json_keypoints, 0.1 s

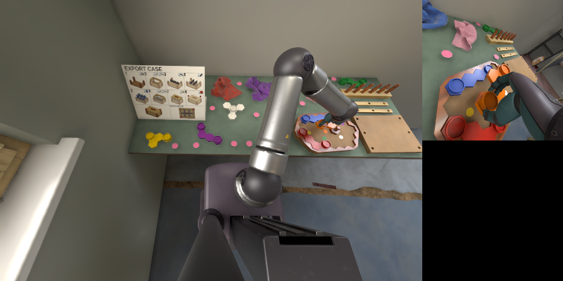R 415 -472 127, -1 -1 -100, 51 -86 0, 39, tips 15 19 124, 24 73 125, 6 73 125, -10 43 56, -22 42 51. Base. Camera 2 152 798, 41 0 -91, 0 -100 0
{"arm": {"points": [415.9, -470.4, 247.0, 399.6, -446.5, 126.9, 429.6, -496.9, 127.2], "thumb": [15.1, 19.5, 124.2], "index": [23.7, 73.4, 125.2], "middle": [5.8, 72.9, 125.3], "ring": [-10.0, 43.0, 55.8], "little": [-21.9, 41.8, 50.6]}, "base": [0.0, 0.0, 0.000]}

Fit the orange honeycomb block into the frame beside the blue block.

{"arm": {"points": [414.2, -507.7, 225.9, 402.3, -491.1, 105.7, 425.4, -528.8, 106.3], "thumb": [16.1, 37.5, 120.3], "index": [22.7, 64.0, 123.4], "middle": [5.5, 63.7, 123.1], "ring": [-10.1, 43.2, 55.7], "little": [-21.1, 41.0, 51.2]}}
